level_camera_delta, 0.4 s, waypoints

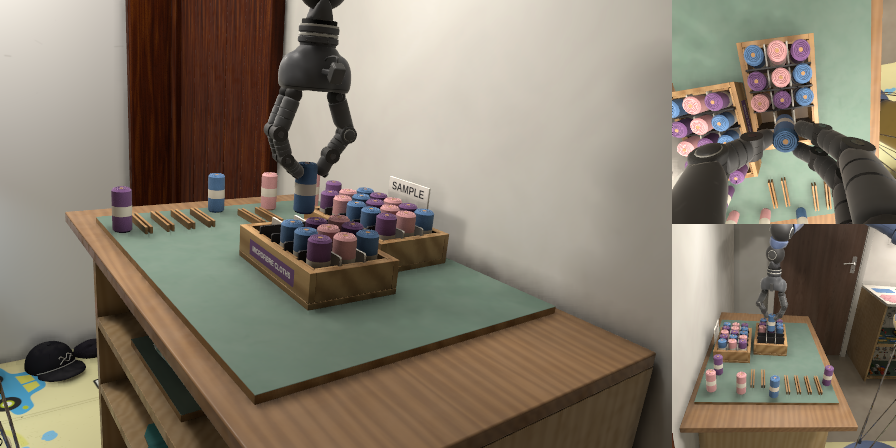R -31 158 876, -2 100 0, -93 -1 -37, 24, tips 0 -24 176, 15 22 178, -15 22 178. Base. Camera 339, 2 28 96, 100 -8 0

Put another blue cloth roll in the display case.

R500540500500498500486t500508498i500493498m500495499 B500500500
